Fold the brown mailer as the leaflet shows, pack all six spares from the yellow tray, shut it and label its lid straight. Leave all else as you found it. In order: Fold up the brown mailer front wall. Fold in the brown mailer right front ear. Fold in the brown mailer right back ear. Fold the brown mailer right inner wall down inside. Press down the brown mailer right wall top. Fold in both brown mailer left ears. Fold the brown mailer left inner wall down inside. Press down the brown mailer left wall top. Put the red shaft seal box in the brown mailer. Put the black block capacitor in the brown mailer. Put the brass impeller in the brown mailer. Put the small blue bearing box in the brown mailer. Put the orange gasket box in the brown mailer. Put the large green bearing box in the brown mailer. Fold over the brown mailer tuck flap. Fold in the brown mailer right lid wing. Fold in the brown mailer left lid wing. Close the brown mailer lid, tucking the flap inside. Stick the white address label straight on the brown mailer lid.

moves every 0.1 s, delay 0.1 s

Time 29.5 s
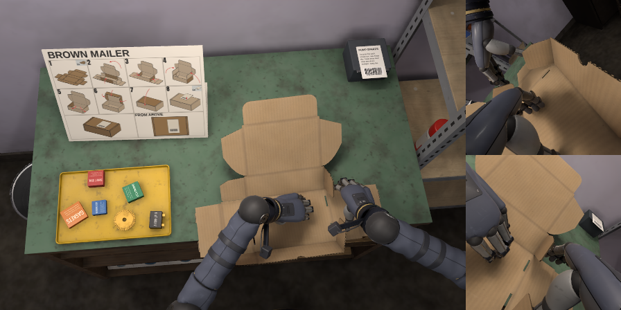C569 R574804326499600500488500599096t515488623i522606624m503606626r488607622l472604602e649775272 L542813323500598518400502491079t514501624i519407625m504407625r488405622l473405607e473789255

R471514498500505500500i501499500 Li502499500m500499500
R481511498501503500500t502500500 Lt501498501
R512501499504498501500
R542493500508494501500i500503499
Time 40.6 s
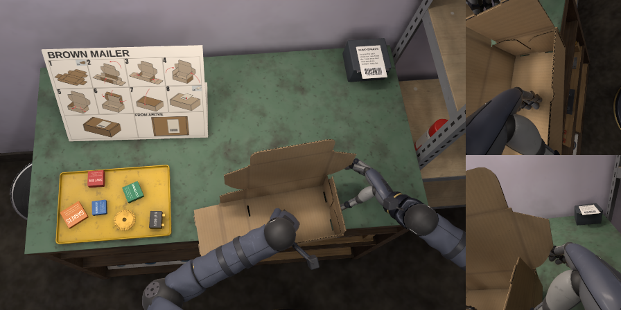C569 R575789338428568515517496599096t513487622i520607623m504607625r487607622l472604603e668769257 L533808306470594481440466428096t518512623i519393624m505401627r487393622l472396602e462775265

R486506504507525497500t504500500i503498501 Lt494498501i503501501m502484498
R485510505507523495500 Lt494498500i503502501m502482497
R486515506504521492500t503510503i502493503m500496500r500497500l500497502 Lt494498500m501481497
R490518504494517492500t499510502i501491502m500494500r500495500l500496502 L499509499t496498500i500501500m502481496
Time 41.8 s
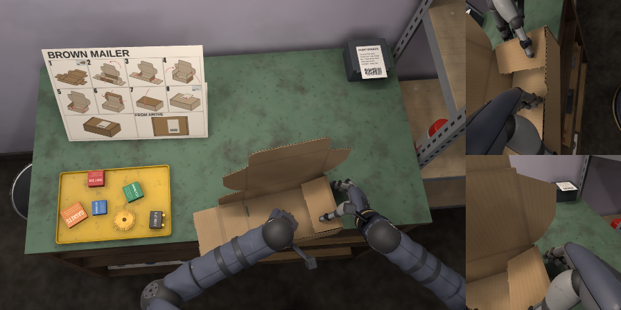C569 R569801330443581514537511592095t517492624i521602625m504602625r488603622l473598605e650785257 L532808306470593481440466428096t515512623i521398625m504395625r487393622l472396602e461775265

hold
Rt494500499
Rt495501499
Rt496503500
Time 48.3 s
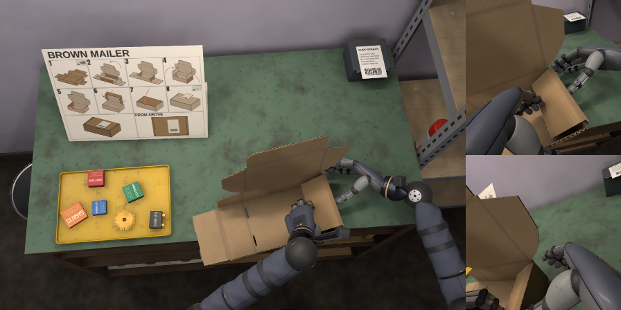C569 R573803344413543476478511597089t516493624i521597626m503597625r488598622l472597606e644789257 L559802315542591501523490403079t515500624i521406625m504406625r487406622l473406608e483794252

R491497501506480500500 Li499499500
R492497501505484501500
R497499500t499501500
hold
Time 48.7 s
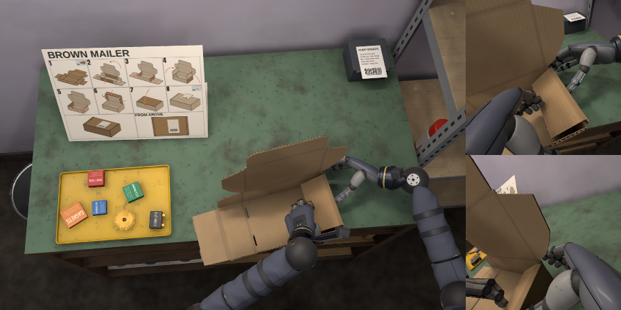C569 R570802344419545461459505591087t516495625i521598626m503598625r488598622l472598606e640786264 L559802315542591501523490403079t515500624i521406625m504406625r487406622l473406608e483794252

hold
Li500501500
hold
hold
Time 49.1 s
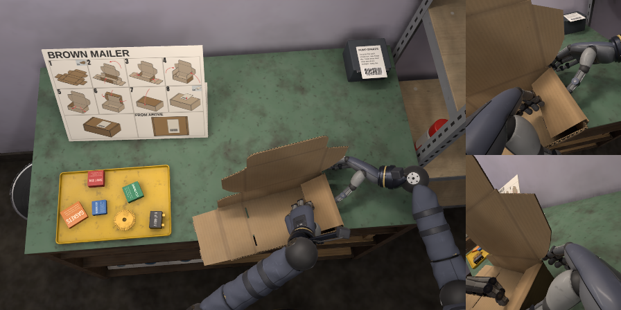C569 R570802344420545461458504591087t515496625i521598626m503598625r488598622l472597606e640786265 L559802315542591501523490403079t515500624i521405625m504406625r487406622l473406608e483794252

R500500499
hold
hold
hold
R499500498501499500500 L504502503498487499500i501502500
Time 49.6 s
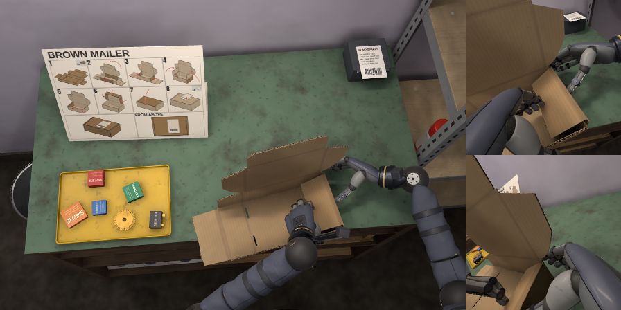C569 R570802344420545461458504591087t515496625i521598626m503598625r488598622l472597606e641786264 L559802315542591501523490403079t515500624i521405625m504406625r487406622l473406608e483794252

R498500495501498500500 L509503505497474499500e533505501
R499500494501497500500 L513503505496469498500e541503502
R499500494502497500500 L512503506495471498500
L509504505491485497500
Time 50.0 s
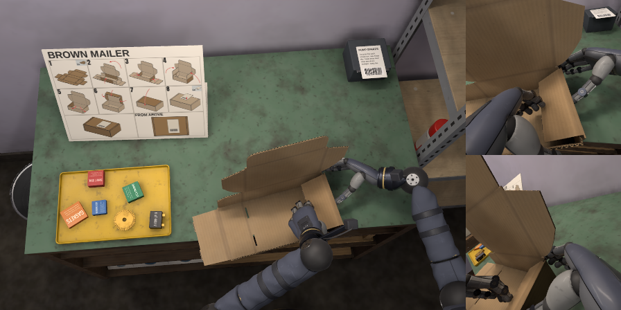C569 R570802342421546459455503589087t514496625i521598626m503598625r488598622l472597606e641786264 L562803317542590511555485418079t515501624i521408625m504406625r487406622l473406608e498795252

Rt501500500i500498500 L505506504487501496500t501499501i500499501e507494512
R498500499500501501500t501503501m501499500r500495500l500497501 L504506504485511496500e491487522
Rt501507501i500495501m501498500 L505506505484515497500i499500501e485482528
Rt501509501 L506505505485518498500t502497501e484478529
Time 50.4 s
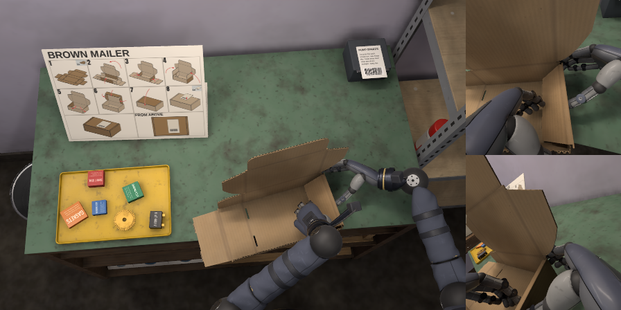C569 R570802341421546460455502590087t514496625i521599625m504597625r488596622l473594607e641787263 L565805318546589493552467421082t514502624i521405626m504406625r487406622l473406608e497790260

Rm500498500 L507505504488519499500t501495501i500501500m500501500r500504500l500502501e485477528
R499499499499501500500t501505501r500499500l499502499 L507503504491518499500t501490501i500503500m500503500e488478525
R498499499498502499500t501502500r500498500 L508502503494518500500t501484501i501507501m500504500e492481521
R497499499497502499500t502501500i500498500 L510503502495518500500t501484500i503508501m500504500e494482518
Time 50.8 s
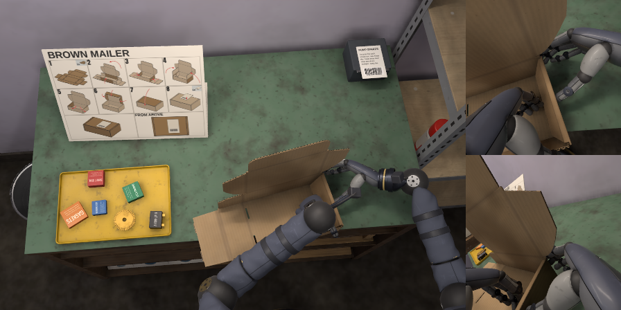C569 R570802341420545460456502590082t512499625i521597626m504596625r488593622l473590609e641787263 L567806319541586468531454417077t515499625i517405625m504408625r488410622l473408608e492781271

R497500499496501499500t504501500i500499500 L511505501496516499500t500490500i505505501m500502500e496483516
R497499500493499498500t506501501 L508505501497509498500t499495500i506504501m501500500e495489510
R496497500489499497500m500501500 L504504500497502497500t499497500i507502501m501499500e496495504
R495496500488502497500t509502501r500501500 L503504500498500497500t499498501i506501501e498499500
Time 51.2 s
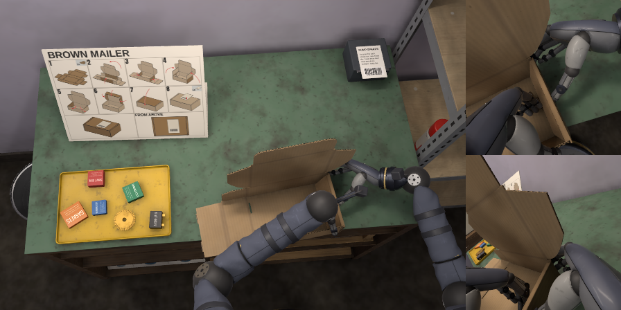C569 R570801341422545457456509589085t506496623i521597625m504596625r488592622l473590609e642785265 L568806319533586460520452414075t516497625i514406625m503409625r488410622l473408608e491776276

R495496499490505498500i501500500 Lt499499500i506500500m501498500
R495497497493507499500 Lt499499500i505498500
R494498496497508499500t512503502m500501500r500503500l499506498 L504503499498503498500t499499500
R493500496502507501500l499508497 L505503499498504498500
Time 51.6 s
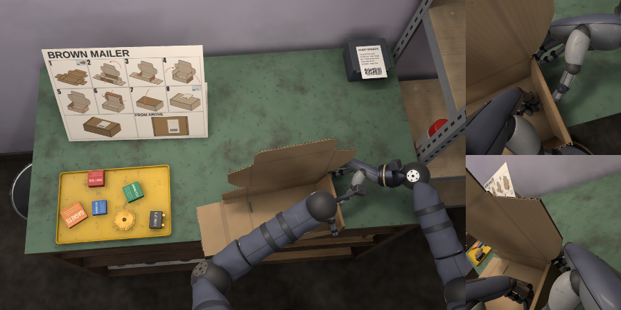C569 R570800341421542455460522589087t501495622i521597626m504597625r488595622l473590609e643784266 L568806319535585460521452415078t516501624i515407625m504408625r488410622l473408608e490775276

R493502496507505502500i499500500 L505502500499504497500
R493504496507504502500t513503503r500501500 L506502500499504497500t500498500
R492505496505503502500t515504503
R491506496504503502500t517505503
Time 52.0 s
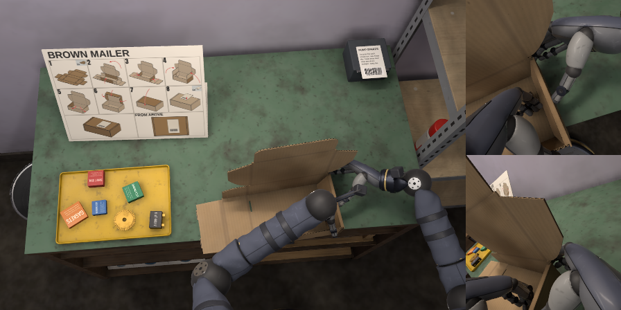C569 R571800341419544462465514592090t503493622i521597625m504598625r488597622l472598606e644786262 L568806319534585459519451415079t514502624i515407625m504408625r488410622l473408608e490775276

Rt519507503 L504502500500501498500t501498501
R491505496501503501500t519509503 L501500499505495498500i506496500m500499500
Rt519509503i500502500m500501500r500502500l500502499 L498497499511488499500
R493501497499503500500t517507502 L499492500516490502500
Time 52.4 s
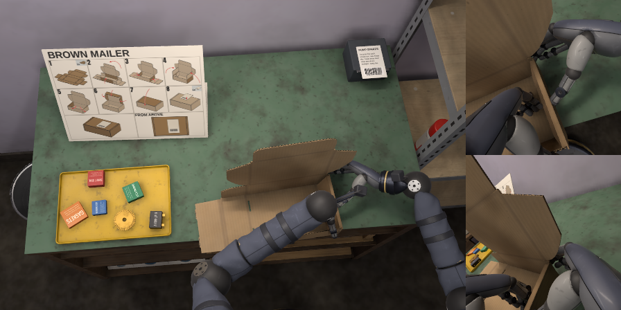C569 R570801341418544463464511593089t511493623i521597625m504598625r488598622l472598606e644787261 L568807319535586462523453415080t513503624i515408625m503408625r488410622l473408608e489776275

R495499497497502500500t513505502m500501500 L501490500520496505500t501497500i505498500
R497500498497502499500 L503489501522499506500t501495501i505500501m501501501
R497500499496502499500t505501501i500501500m500501500r500502500l500501499 L503489501523500507500t501494501i504502501
R498497500491499498500t504500500m500502500 L504487499527502510500m500502500r500501500l500501500e500494505
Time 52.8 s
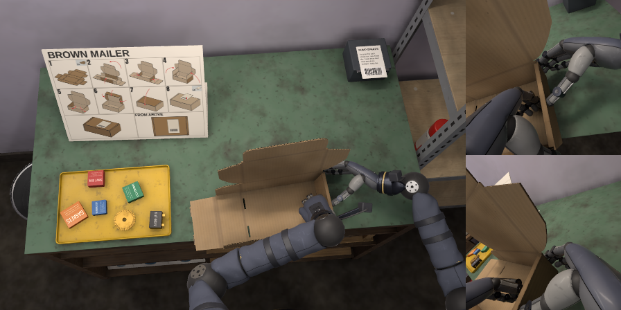C569 R569801340418543463466514593087t524497626i521600625m504599625r487600622l472599605e644787261 L567803320530595495535484408079t514500625i518405625m504407625r488410622l473408608e487777274

R499495502486496497500t503497499i500502500m500503500r500502500l500502499 L505485496531504512500t501495500i502503500e501492507
R502497504491491498500t499497499i500501500 L507487496526508512500t501494500i502503500e502492508
R503500505500487500500t496496499 L508492497516511511500t500496500e502491508
R503504503510491503500t493497499m500499500 L508497500506512510500m500501500r500502500l500502501e501489508
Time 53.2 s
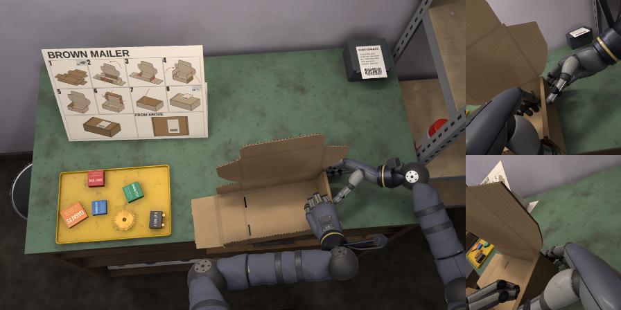C569 R570799341423540450457526586093t524495625i521603625m504603625r487602622l472600604e641782270 L568798320514595529527525407073t516496625i519407625m504409625r488411622l473409608e488773277

R502506499517496505500t494498499 L507500502497511508500t499498500
R501506497513499504500t494500500i501497501 L505501502492507504500t500498500r500502500
R499502498507500502500t496501500m500499500 L502502502490503501500t500499500i501500500
R498501499504501501500 L500504504489501500500i501500500
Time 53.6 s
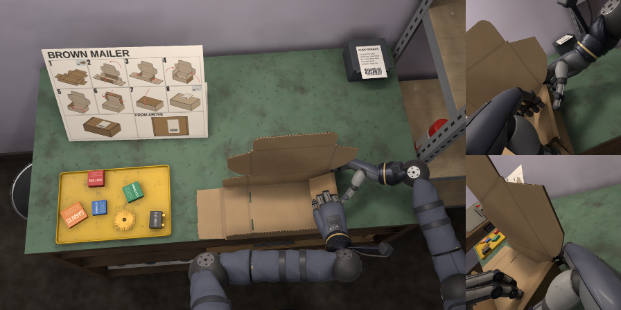C569 R571801341424544452450509586096t515490624i520604625m504602625r487602622l472601604e640784267 L570798320509597523513522403074t515498625i520408625m504410625r488413622l473411609e489770279

R498501499503501501500i501496501 L499505504488500499500t500499500
R499501499502501501500t501503501i501496501 L499507503488500499500
R500502500502501501500 L500509503488500499500
Ri501495502 L501509502491500500500i502501501
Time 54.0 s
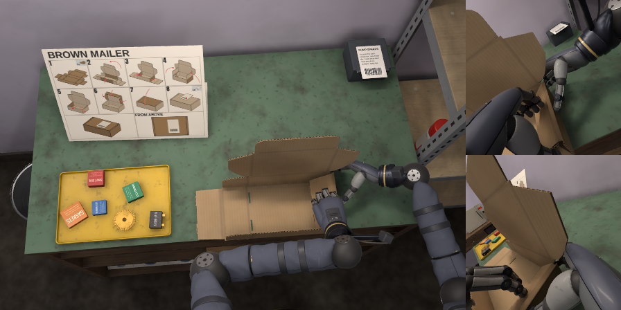C569 R570802341423545454451505587096t513491624i521603625m504602625r487602622l472601604e640785266 L570798321510599511513509401076t515499624i519406625m504410625r488413622l473411609e490770280

R500501500501500500500t501501501 L501505500498500500500
R500500500502499500500 L501496496516500501500t500498500e496500500
R499501500502499501500i500496501 L501490492530500502500e495501499
Rt501504501i499500500m500499500r500495500l500497502 L501491493523501501500
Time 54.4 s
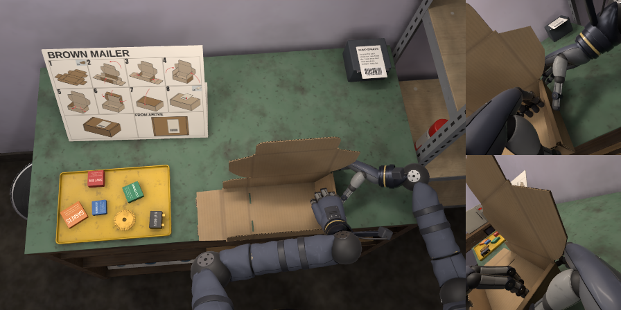C569 R571802342423546455451503587095t514491624i521601626m504602625r487602622l472601604e640785266 L570799321508598520514519403076t514500624i520406626m504410625r488413622l473411609e489770280

Rt501508502i500499500m500497500 L500497497509501500500t501501500i500499500m500496500r500492500l500493497
Rt500510503i500498501
Rt500507502i500497501
Rt500504501r500499500l500499501 Ll500499500
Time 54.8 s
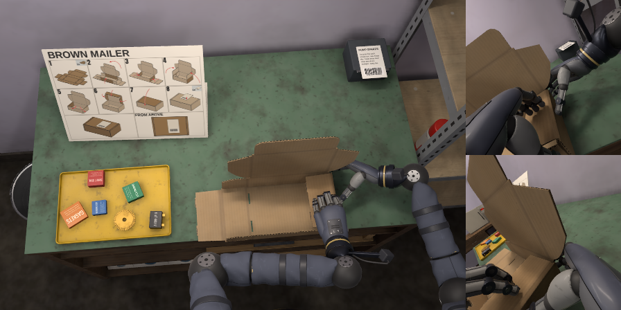C569 R570802341423546455450502587089t515497626i521602625m504599625r487597622l472598606e640786266 L570797320508594534513533406080t514502624i521406626m504407625r488406622l473405607e489771279

Rt501501500i500498501 Ll500502501
Rt501500500 L500499500t501498501l500501500
R500499499 L500499499l500499500
Rt501500500i500499500 Lt502497501l500499500
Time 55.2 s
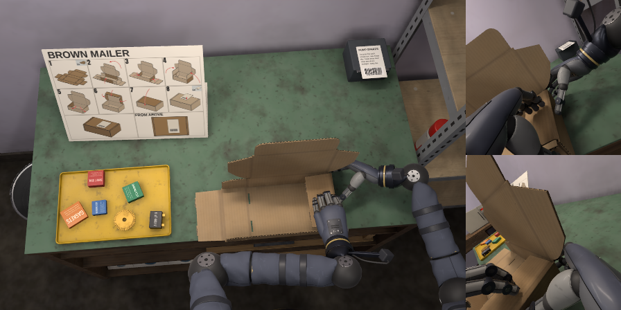C569 R570802342423546455450502587089t514496625i521601626m504599625r487597622l472595607e640786266 L570797320508594534513533406081t514502624i521406626m504406625r488405622l473406607e489771279

Rt501499500 Lt502496501l500499500
Ri500501500m500501500
Rt501499500 Lt501496500
Rt501500500 Lt501496500
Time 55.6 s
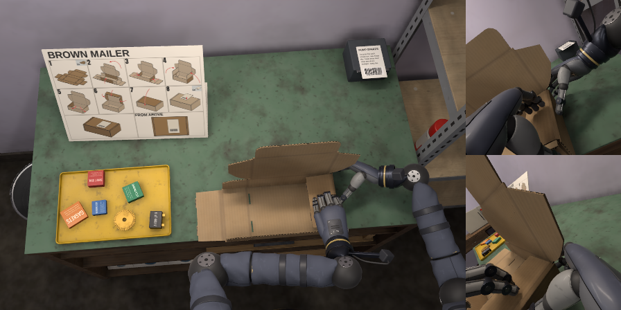C569 R570802341423546455451502587090t514495625i521600626m504599625r487597622l472595607e640786266 L570797320508594534513533406081t515502625i521406626m504406625r488405622l473405607e489771279

Rt501502500i500499500m500499500 Lt501496500
Rt501504500 Lt501496500
R502500500501504500500t501511502i500495501m500497500 L496500500500496496500
R506501500501511500500t501520503i500492502m500495501 L489501500500489490500
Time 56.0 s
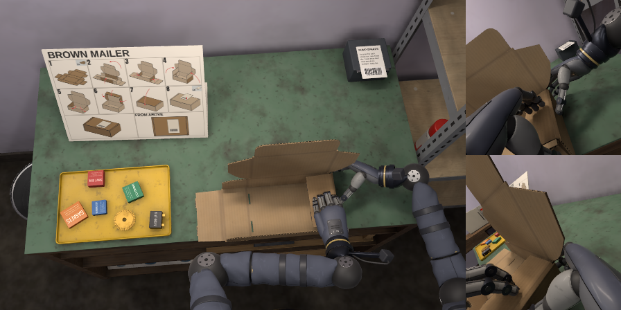C569 R570802341423546456451502587088t514496625i521599626m504599625r487597622l472595607e641786265 L570797320509594534514533406079t515500624i521406626m504406625r488405622l473405607e488771279

R508501499500514500500t502530501i499488502m500493500 L485502499499485486500t501497501
R506500499500512500500t502526500i499489502m500494500 L486502498497483485500
R504500502501507500500t502519498i499489501m500495500r500498500l499500500 L488503498496483486500e499512489
R501500503500502500500t502512497i500489500m500495500r500496500l500498501 L490505499495483487500
